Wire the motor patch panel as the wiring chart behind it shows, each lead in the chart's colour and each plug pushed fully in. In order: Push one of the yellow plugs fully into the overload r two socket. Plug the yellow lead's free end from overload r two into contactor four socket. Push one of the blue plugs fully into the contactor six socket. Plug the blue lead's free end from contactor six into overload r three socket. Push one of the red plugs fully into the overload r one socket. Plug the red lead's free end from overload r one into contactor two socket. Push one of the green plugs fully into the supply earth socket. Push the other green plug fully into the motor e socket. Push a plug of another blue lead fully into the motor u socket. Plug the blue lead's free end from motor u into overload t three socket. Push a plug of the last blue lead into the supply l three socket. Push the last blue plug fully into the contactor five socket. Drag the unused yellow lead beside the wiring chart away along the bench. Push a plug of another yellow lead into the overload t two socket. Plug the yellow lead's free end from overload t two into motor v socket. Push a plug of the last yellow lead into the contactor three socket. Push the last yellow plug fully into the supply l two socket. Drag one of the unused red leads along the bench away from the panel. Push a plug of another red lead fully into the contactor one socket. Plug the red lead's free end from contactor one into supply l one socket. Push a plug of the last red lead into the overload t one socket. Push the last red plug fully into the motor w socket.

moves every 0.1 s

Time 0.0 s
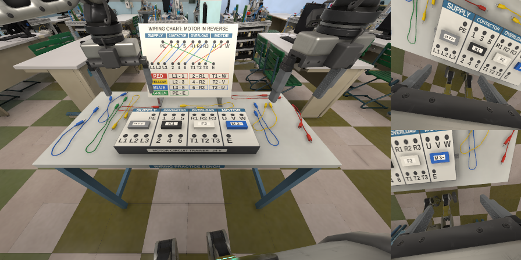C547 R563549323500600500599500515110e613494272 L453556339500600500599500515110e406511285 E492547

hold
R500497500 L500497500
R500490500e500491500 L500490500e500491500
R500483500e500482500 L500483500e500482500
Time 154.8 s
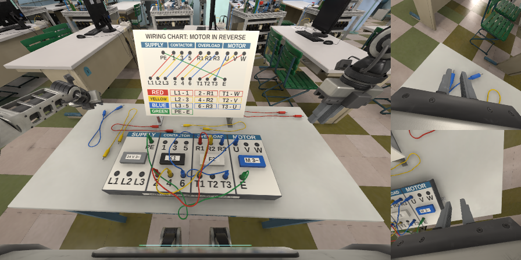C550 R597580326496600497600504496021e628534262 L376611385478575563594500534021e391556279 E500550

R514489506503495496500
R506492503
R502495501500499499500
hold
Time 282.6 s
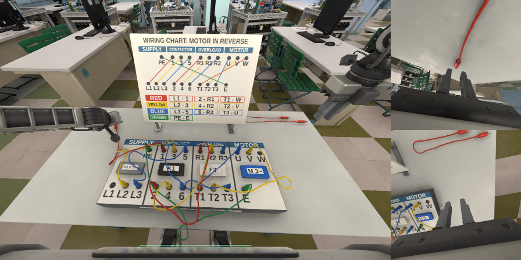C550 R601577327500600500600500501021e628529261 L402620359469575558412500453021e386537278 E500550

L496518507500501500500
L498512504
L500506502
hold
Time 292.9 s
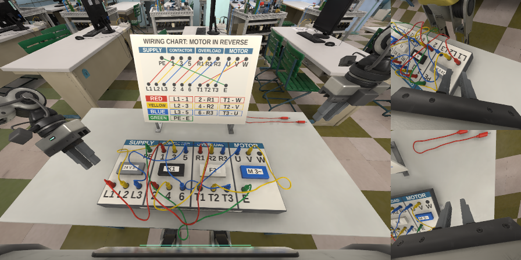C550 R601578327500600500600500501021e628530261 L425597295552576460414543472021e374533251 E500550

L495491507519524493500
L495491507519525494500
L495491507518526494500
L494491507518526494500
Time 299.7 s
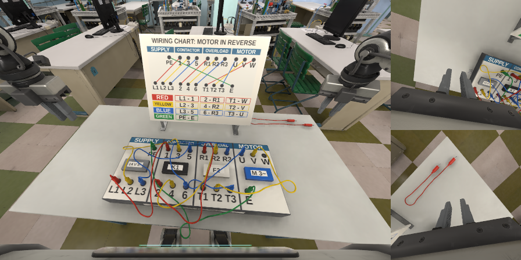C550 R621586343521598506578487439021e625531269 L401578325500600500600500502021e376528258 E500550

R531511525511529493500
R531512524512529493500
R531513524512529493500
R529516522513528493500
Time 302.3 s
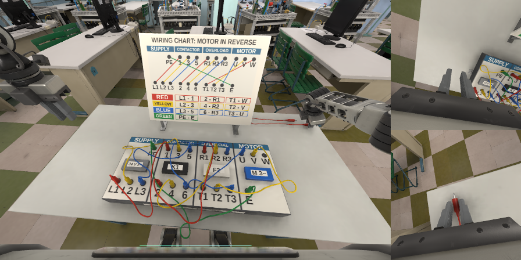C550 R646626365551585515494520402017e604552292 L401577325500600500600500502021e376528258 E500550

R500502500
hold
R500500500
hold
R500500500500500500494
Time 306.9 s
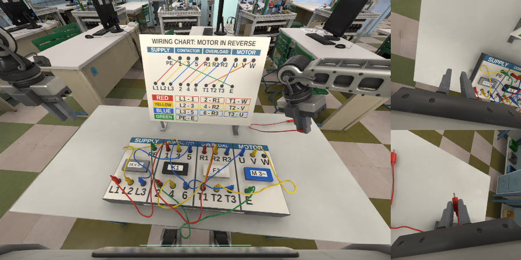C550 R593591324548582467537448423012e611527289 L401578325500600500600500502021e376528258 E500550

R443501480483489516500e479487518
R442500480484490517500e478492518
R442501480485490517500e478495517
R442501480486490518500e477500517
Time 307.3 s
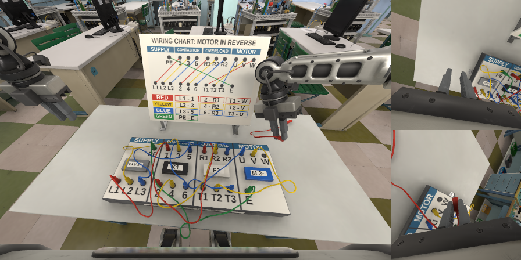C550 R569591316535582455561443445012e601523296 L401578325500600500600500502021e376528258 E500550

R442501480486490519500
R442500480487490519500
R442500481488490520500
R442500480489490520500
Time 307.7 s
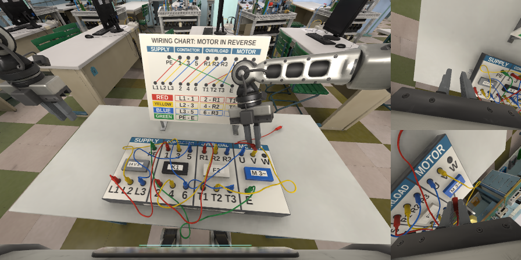C550 R544590307521580443582454466012e592527302 L401578325500600500600500502021e376528258 E500550

R442500480490490520500
R442500481490491521500e474516512
R444501482491491522500e474517510
R447504482492492521500e475519508
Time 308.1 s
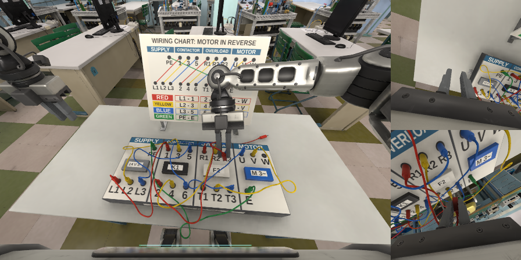C550 R523590300508575435595474482012e581534307 L401578325500600500600500502021e376528258 E500550

R456513485494493518500
R467521489496495515500
R481528494498497510500
R491531496499499505500
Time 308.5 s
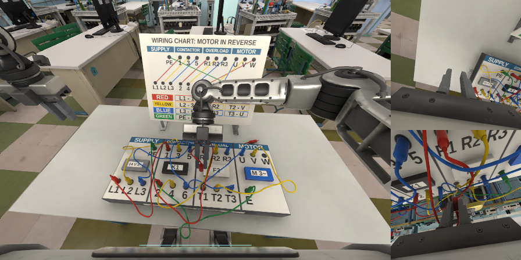C550 R505598293496570428600499493012e573544309 L401578325500600500600500502021e376528258 E500550

R499527496
R502520494
R504511490
R506505486
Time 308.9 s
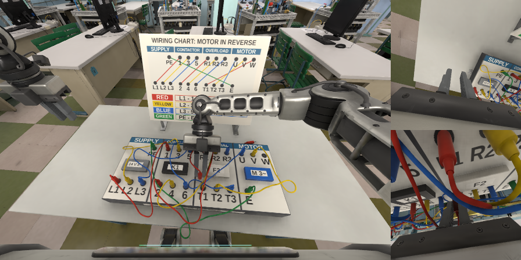C550 R505607291495569428600500493012e574549307 L401578325500600500600500502021e376528258 E500550

R506501486
R505500487
R503499491
R502499494
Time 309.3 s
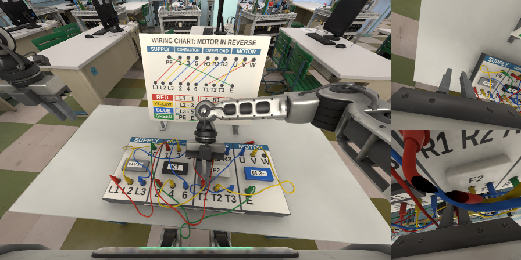C550 R508607285495570428600500493012e577549307 L401578325500600500600500502021e376528258 E500550

hold
hold
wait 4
R501501499502500500500
R501503499
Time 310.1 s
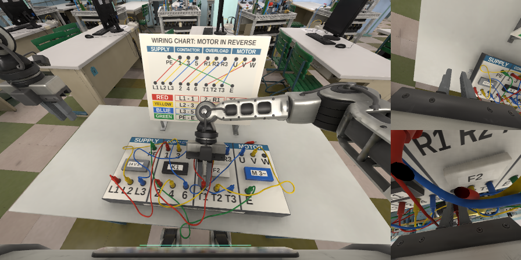C550 R508607284495570429600500493012e578549306 L401578325500600500600500502021e376528257 E500550

R501505500
R500506500
R500506500
R500507500
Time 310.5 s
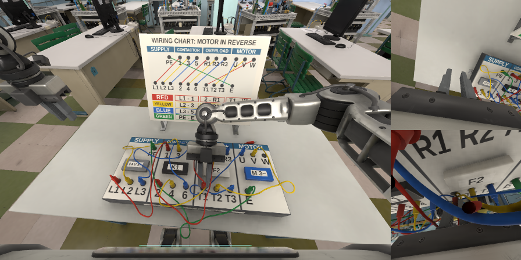C550 R508609285495571429600500493012e578550306 L401578325500600500600500502021e376528258 E500550

R500507500
R500508500
R501509500
R501509500
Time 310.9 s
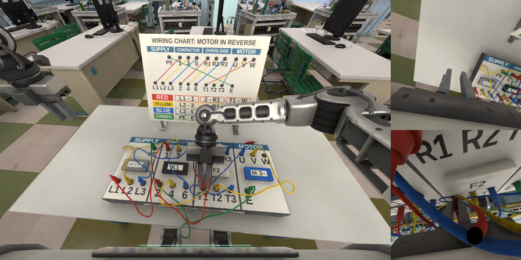C550 R508611285495570429600500493012e577551306 L401578325500600500600500502021e376528258 E500550

R501511499
R501513499
R501514499
R501516499
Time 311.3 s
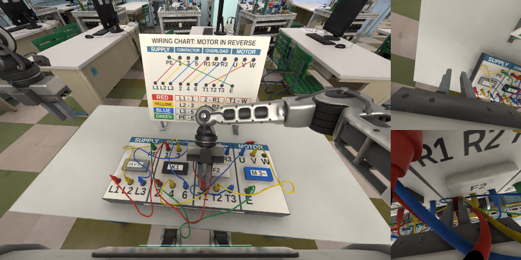C550 R508612285495569428600500494012e577552306 L401578325500600500600500502021e376528258 E500550

R501518499
R500500501500500500500
R500500500502500500500
hold
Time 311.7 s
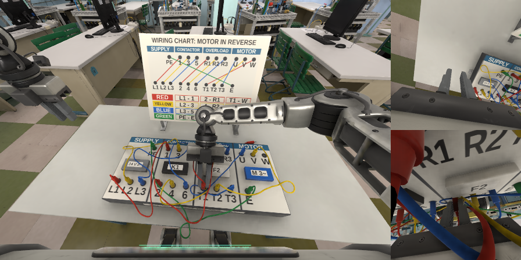C550 R508611285496568427600500494012e577552306 L401578325500600500600500502021e376528258 E500550

hold
hold
hold
R501500499502500500500
R501499499
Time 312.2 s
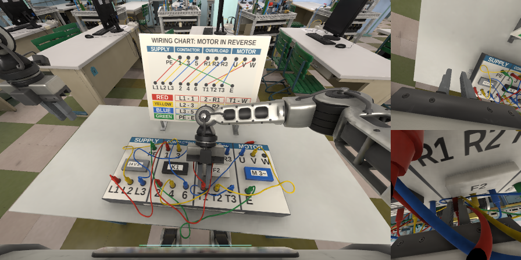C550 R508611285496570429600500494012e577552306 L401578325500600500600500502021e376528258 E500550

hold
R500499500500500499500
hold
hold
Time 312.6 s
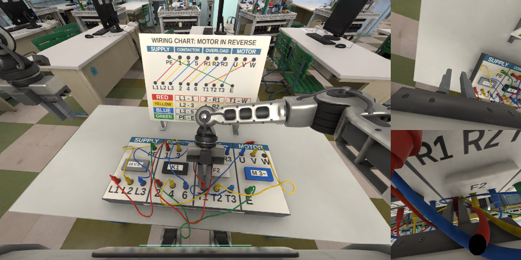C550 R508611284495571430600500494012e577551306 L401578325500600500600500502021e376528257 E500550

R501497500
R501494500
R501487500
R501480500
R501473498
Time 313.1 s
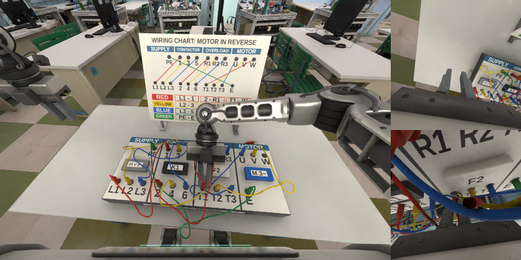C550 R508607284496571430600500494012e578549306 L401578325500600500600500502021e376528257 E500550

R502477496
R502482493
R502487491
R502493491
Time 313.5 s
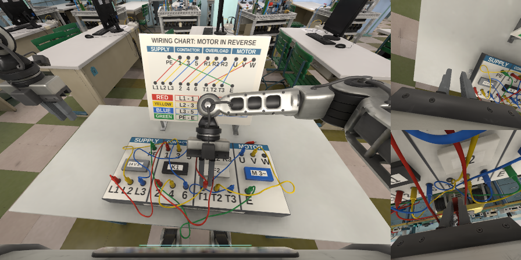C550 R509599282496571430600500494012e580546306 L401578325500600500600500502021e376528258 E500550

R502498493
hold
hold
hold
hold
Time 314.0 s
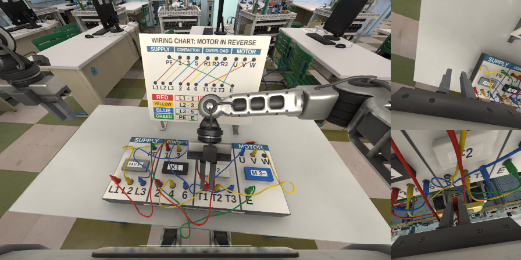C550 R510599280496571430600500494012e581546306 L401578325500600500600500502021e376528258 E500550

hold
R499502498 Le500506500
R498504496
R498507494
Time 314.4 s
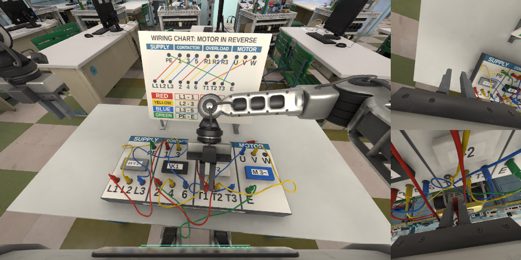C550 R509598279496571430600500494012e581545306 L401576325500600500600500502021e376528258 E500550

R498511494
R498516496
R498517500 L500501500
R499513505
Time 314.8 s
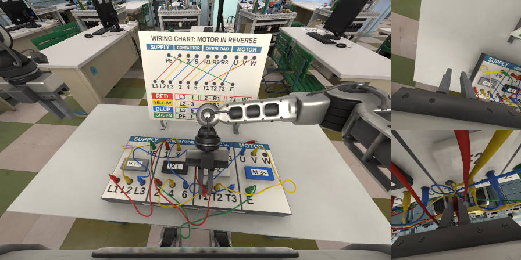C550 R508605278496571430600500494012e580549306 L401576325500600500600500502021e376528258 E500550

R500509509
R500505514
R499503517
R498501518
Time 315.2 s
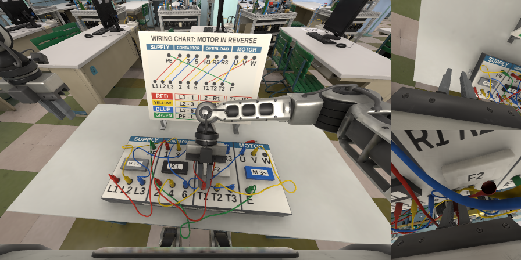C550 R508607284496571430600500494012e578550306 L401576325500600500600500502021e376528258 E500550

R498500517
R497499516
R497499514
R498500509
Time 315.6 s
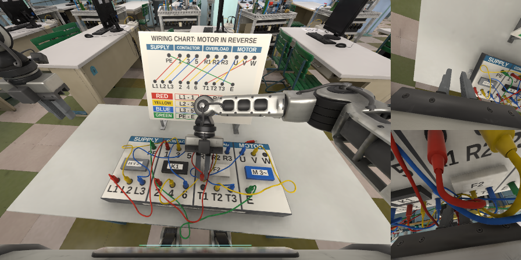C550 R507606290496571430600500494012e576550307 L401576325500600500600500502021e376528258 E500550

hold
R501500495
R502499489
R503500487
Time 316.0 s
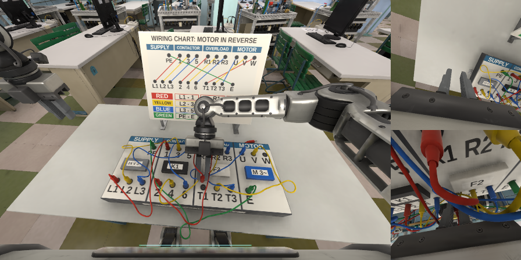C550 R507606288496571430600500494012e576550307 L401576325500600500600500502021e376528258 E500550

R503500488
R502500491
R501500494
hold
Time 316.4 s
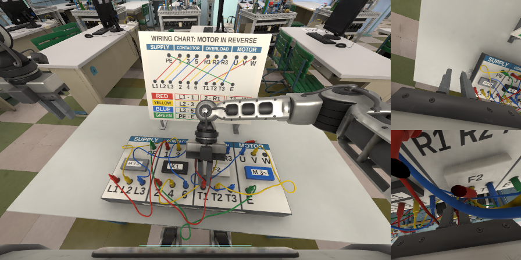C550 R508606284496571430600500494012e578550306 L401576325500600500600500502021e376528258 E500550

hold
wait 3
R500500502
R498500504
R496500507
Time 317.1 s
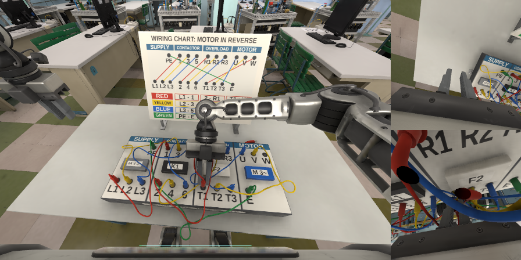C550 R507606285496571430600500494012e578550306 L401576325500600500600500502021e376528258 E500550

R494500509e492497503
R492500511e489497504
R490500513
R489500512
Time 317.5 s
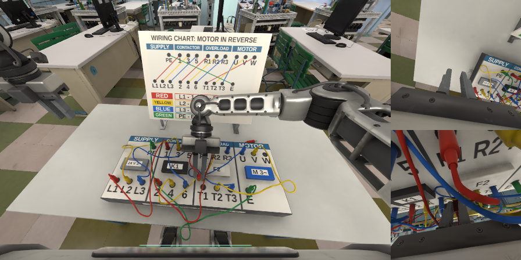C550 R504606290496571430600500494012e573549307 L401576325500600500600500502021e376528258 E500550

R489500510
R492500504
R496500497
R502500490
